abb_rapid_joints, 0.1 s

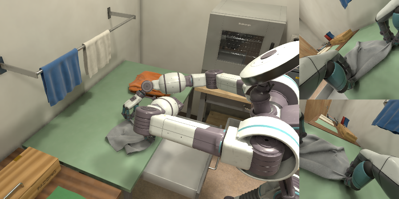R joints 85 46 -72 74 106 -42 -48, 857 -218 840, 12 18 -98, 53 82 21, 1, tips 22 39 154, 30 61 154, 8 60 154. L joints 110 -1 -114 91 62 -107 151, 647 -124 837, 10 14 -99, -57 -81 -17, 29, tips 21 -34 153, 30 -83 154, 6 -82 154. Torso joints 469. Base. Camera 171 953 1938, 34 -75 -57, -91 -42 1
T_ROB_R: MoveAbsJ [85.3,45.5,-71.9,74.2,106.4,-41.9,-48.4], vmax, fine, tool0;
T_ROB_R: g_MoveTo 1.2;
T_ROB_R: Set_thumb [21.7,38.9,153.6];
T_ROB_R: Set_index [30.4,61.1,154.4];
T_ROB_R: Set_middle [7.7,59.8,154.0];
T_ROB_L: MoveAbsJ [109.7,-1.4,-114.5,91.0,61.9,-107.0,150.9], vmax, fine, tool0;
T_ROB_L: g_MoveTo 28.6;
T_ROB_L: Set_thumb [21.4,-33.7,153.1];
T_ROB_L: Set_index [29.5,-83.0,154.4];
T_ROB_L: Set_middle [6.0,-82.5,154.2];
Set_torso [468.6];
Set_base [0.0,0.0,0.0];

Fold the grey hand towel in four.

T_ROB_R: MoveAbsJ [85.3,45.6,-71.9,74.2,106.5,-41.9,-48.5], vmax, fine, tool0;
T_ROB_R: g_MoveTo 0.0;
T_ROB_R: Set_thumb [24.8,72.1,141.4];
T_ROB_R: Set_index [28.3,41.3,145.1];
T_ROB_R: Set_middle [6.6,51.0,148.9];
T_ROB_L: MoveAbsJ [108.7,-1.5,-112.5,91.0,61.1,-108.7,150.3], vmax, fine, tool0;
T_ROB_L: g_MoveTo 20.7;
T_ROB_L: Set_thumb [21.9,-42.3,151.6];
T_ROB_L: Set_index [29.5,-81.2,153.9];
T_ROB_L: Set_middle [6.0,-81.1,153.7];
Set_base [-0.2,-0.1,0.0];
